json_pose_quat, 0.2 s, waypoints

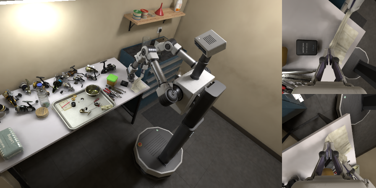R 596 -126 831, -21 22 -95, -88 37 28, 1. L 578 37 831, 14 -42 -90, -84 -52 12, 2. Camera -225 1028 1940, 40 -60 -70, -69 -70 21
{"right": {"position": [0.596, -0.126, 0.831], "rotation": [0.027, 0.539, -0.828, -0.152], "gripper": 0.001}, "left": {"position": [0.578, 0.037, 0.831], "rotation": [0.156, 0.857, -0.463, 0.164], "gripper": 0.002}}

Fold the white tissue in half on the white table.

{"right": {"position": [0.594, -0.124, 0.847], "rotation": [0.010, 0.538, -0.831, -0.142], "gripper": 0.000}, "left": {"position": [0.579, 0.040, 0.847], "rotation": [0.175, 0.850, -0.470, 0.158], "gripper": 0.000}}
